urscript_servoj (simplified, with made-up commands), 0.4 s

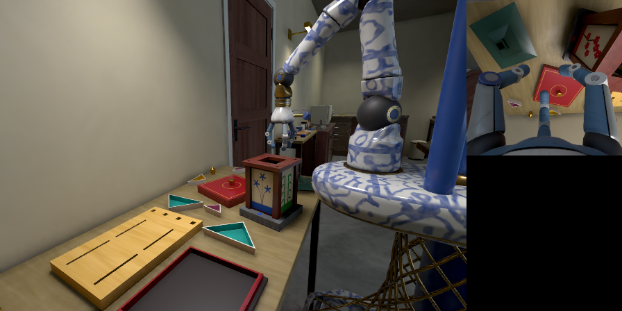R joints -41 3 -46 133 3 45 -65, 360 -21 210, 0 1 -100, 54 84 1, 54, tips 0 -35 146, 30 18 146, -31 18 146. Torso joints 571. Base. Camera 126 775 364, 48 -84 -23, -87 -49 -3
servoj([-0.7138, 0.0466, -0.8061, 2.3300, 0.0587, 0.7809, -1.1326])
rq_move(157)
set_thumb([0.000, -0.035, 0.146])
set_index([0.030, 0.018, 0.146])
set_middle([-0.031, 0.018, 0.146])
set_torso([0.571])
set_base([0.000, 0.000, 0.0000])

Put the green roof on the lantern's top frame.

servoj([-0.4504, 0.2162, -0.8872, 2.3685, 0.2751, 0.6558, -1.8894])
rq_move(158)
